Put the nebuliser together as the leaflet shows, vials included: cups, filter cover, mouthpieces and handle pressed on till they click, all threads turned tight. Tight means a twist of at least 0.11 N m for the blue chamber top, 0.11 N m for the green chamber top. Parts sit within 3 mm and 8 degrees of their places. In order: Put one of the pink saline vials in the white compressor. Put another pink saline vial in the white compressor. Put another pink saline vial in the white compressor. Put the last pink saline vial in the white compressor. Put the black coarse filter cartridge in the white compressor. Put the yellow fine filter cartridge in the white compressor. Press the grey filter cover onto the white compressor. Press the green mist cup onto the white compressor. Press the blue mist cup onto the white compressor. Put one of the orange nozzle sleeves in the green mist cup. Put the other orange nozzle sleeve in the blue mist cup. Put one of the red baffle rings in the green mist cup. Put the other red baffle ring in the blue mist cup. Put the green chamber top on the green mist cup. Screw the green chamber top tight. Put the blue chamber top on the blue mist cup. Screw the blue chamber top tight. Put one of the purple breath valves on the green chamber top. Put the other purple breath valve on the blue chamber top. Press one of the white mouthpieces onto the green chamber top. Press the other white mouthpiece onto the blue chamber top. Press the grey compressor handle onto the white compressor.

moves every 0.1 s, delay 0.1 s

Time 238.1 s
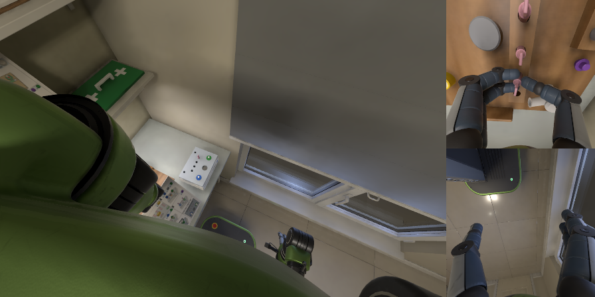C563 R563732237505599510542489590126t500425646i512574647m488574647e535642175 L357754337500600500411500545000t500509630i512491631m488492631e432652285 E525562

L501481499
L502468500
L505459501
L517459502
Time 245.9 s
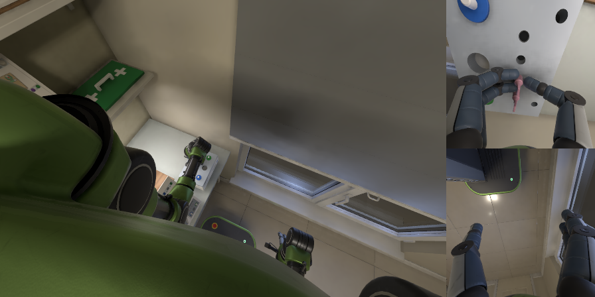C563 R563732237505599510542489590126t500425646i512574647m488574647e534642175 L460740354503600496407504536004t500512630i512490631m488490630e456657269 E525562

Lt500497500i500505500m500505500
L500499500500496500500t500499498i500501498m500500499
L500500499500490500500t500499498i500501498m500500499
L500500499500486500500
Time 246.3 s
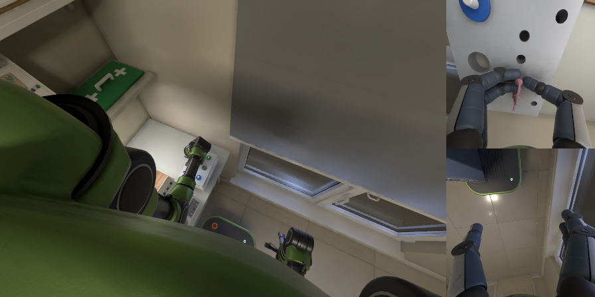C563 R563732237504599510542489590126t500425646i512574647m488574647e534642175 L460740354503600496405504532002t500511629i512492631m488492630e456657270 E525562

L500500499500485500500t500497499i500503499m500502499
L500499500500487500500
hold
hold
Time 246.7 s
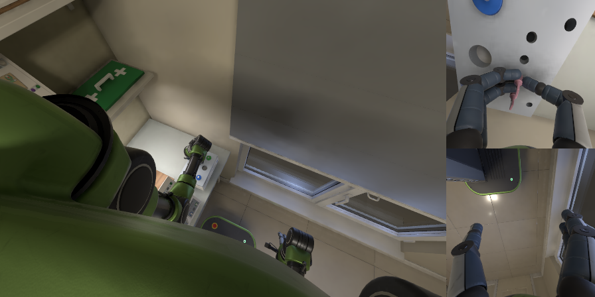C563 R563732237504599510542489590126t500425646i512574647m488574647e534642175 L460740354504600497402504518001t500510629i512493631m488492630e456657272 E525562

hold
L500501499t500498499i500501499m500501500
L500502499t500501500i500498500m500498500
L500503499t500504500i500494500m500495500
